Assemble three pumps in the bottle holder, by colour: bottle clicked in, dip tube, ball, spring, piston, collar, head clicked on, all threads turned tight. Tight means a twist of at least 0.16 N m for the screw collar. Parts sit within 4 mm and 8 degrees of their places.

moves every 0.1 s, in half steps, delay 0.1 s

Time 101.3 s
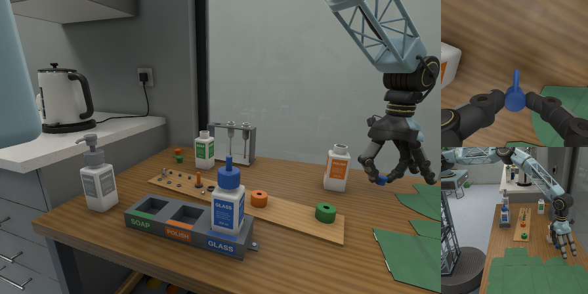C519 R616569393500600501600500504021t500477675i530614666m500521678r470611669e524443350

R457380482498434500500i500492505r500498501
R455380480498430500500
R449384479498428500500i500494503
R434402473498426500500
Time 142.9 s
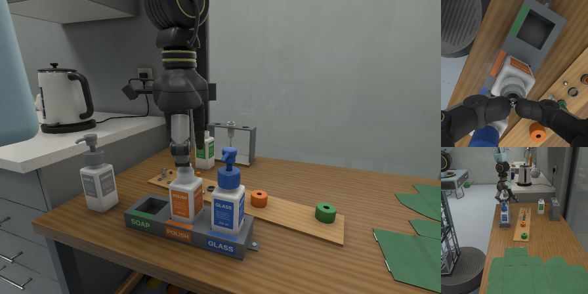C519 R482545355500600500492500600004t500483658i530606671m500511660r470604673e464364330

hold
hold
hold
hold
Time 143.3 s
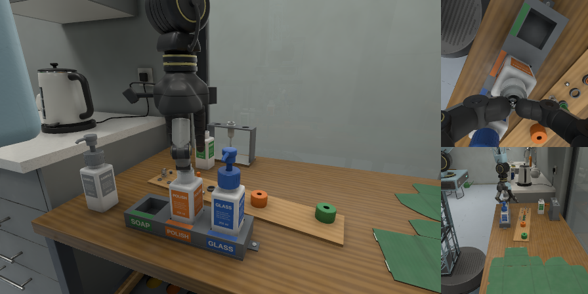C519 R483546355500600500492500600004t500483658i530606671m500511660r470604673e465365331

R500502500t500502499m500498499r500503498
Rt500501500m500499500r500501500
Rt500499500m500501500
hold
Rt500498500m500502500r500500501
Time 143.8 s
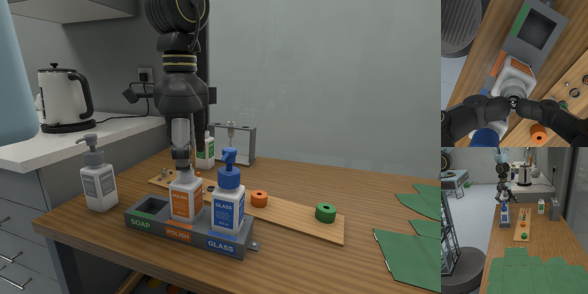C519 R483546355500600500492500600005t500483658i530606671m500511660r470604672e465365331

Rt500497500i500501499m500503500r500500501
Rt500493500i500503498m500508500r500502499
R501498504500498500500t500490500i500511493m500512500r500512492
R508484513500494500500t500487500i500513490m500511500r500514490
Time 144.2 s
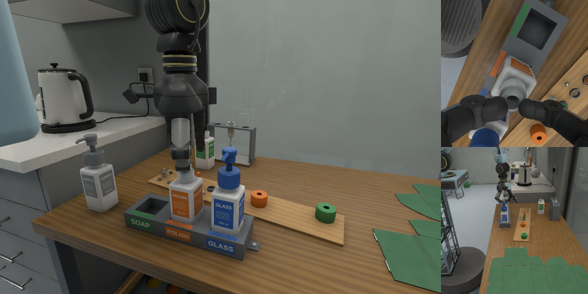C519 R483546355500600500492500600014t500479657i530608670m500516660r470606672e465365331

R520472530500486500500t500492500i500512491m500506500r500509493
R540480559500474500500t500499500i500509493r500506495
R556504585500462500500i500505495r500505496
R559538591500454500500i500502498r500507494
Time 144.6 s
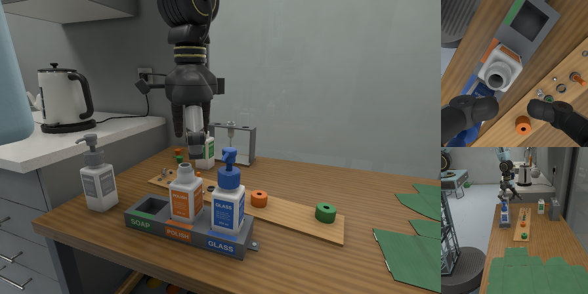C519 R488542363500600500478500598030t500471657i530623659m500524660r470615665e464364330

R551566578500452500500i500503497r500505496
R538588557500454500500t500501500r500505496
R528596541502458500500
R518582528502468500500r500505496
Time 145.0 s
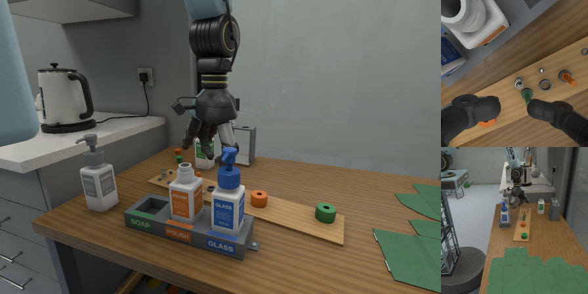C519 R499560379499600499444501583029t500473658i530622659m500524660r470621661e477382345

R510556517504478499500i500504496r500504496
R503528510
R502510502502496498500
hold
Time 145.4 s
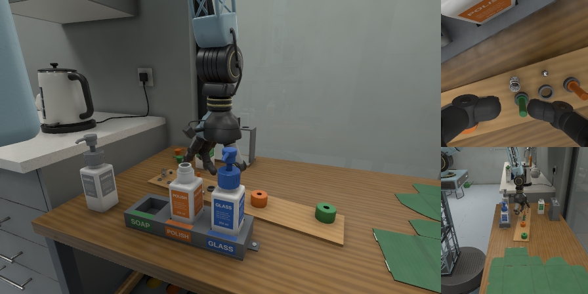C519 R500567382500600500436500577028t500473658i530622659m500524660r470624657e482388349

hold
hold
R498524502
R496548503
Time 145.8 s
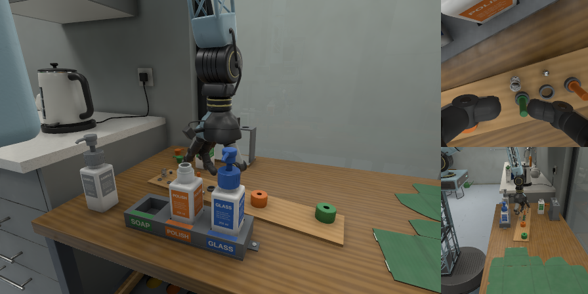C519 R500567382500600500436500577028t500473658i530622659m500524660r470625657e481388349

R496562503
R500558500
R500544498
R500530502
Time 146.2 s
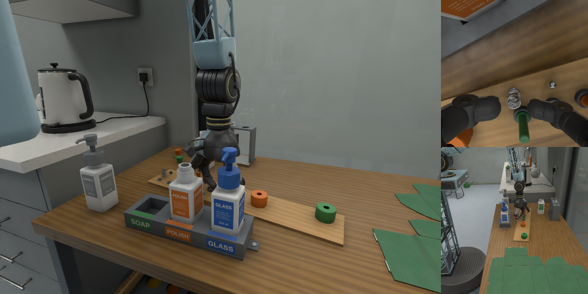C519 R500579382500600500436501577028t500473658i530622659m500524660r470625657e484397354

R498514502
hold
R500500498
hold
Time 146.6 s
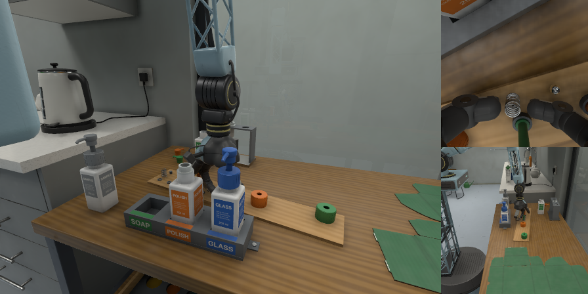C519 R500582382500600500436500577028t500473658i530622659m500524660r470625657e485401356

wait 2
R500500500t500503500i500503497m500497500
Rt500505500m500495500
R500502500
Rt500504500i500503497m500495500
